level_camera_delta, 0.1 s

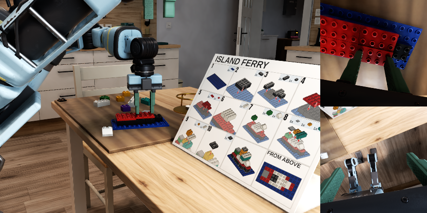R -5 -30 665, 0 100 0, 35 0 -94, 110. L -52 274 1030, 0 100 0, 97 0 23, 40. Base. Camera 341, 0 25 97, 100 0 0

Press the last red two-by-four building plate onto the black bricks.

R500500500 L500507500500500500500 B500500500
